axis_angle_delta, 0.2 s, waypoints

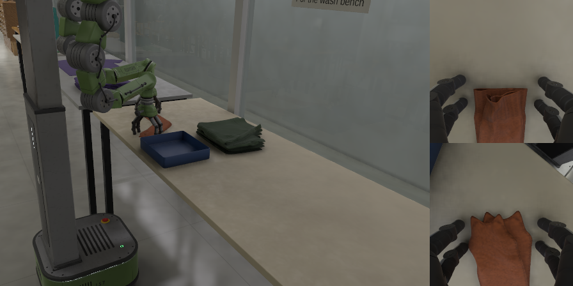R 310 -74 815, 0 0 -100, -57 82 0, 100, tips 18 -58 147, 18 58 147, -18 58 147, -18 -58 146. L 456 242 815, -1 0 -100, 100 0 -1, 99, tips 18 58 147, 18 -57 147, -18 -58 147, -18 58 147. Base. Camera -368 -1621 1459, 53 76 -38, 83 -55 6

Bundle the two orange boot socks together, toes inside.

right position: 0.0 0.0 -0.3; gripper: 10.0; thumb: 0.0 0.0 0.0; index: 0.0 0.0 0.0; middle: 0.0 0.0 0.0; ring: 0.0 0.0 0.0
left position: 0.0 0.0 -0.3; gripper: 10.0; thumb: 0.0 0.0 0.0; index: 0.0 0.0 0.0; middle: 0.0 -0.1 0.0; ring: 0.0 0.1 0.0
base: 0.0 0.0 0.0
